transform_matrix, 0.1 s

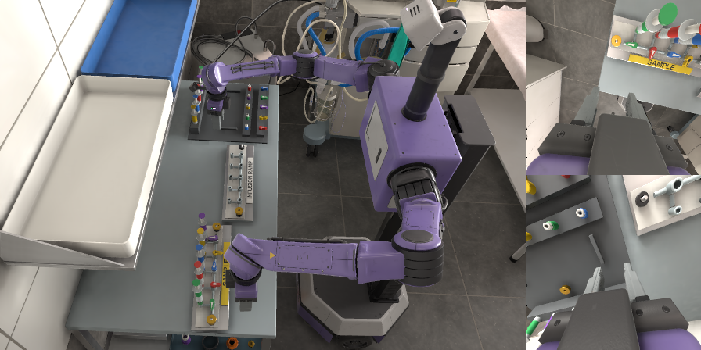R 618 -269 69, 0 1 -100, 17 99 1, 38. L 500 440 163, 0 0 -100, 5 -100 0, 50. Camera 496 864 1159, -3 -63 -78, -100 0 4
right matrix: -0.986 0.166 -0.002 0.618 0.166 0.986 0.007 -0.269 0.003 0.006 -1.000 0.069; gripper: 0.038
left matrix: 0.999 0.049 0.005 0.500 0.049 -0.999 0.001 0.440 0.005 -0.001 -1.000 0.163; gripper: 0.050

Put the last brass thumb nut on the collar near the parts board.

right matrix: -0.995 0.104 0.005 0.633 0.104 0.995 0.002 -0.332 -0.005 0.002 -1.000 0.066
left matrix: 0.999 0.048 0.004 0.500 0.048 -0.999 0.001 0.440 0.004 -0.001 -1.000 0.163
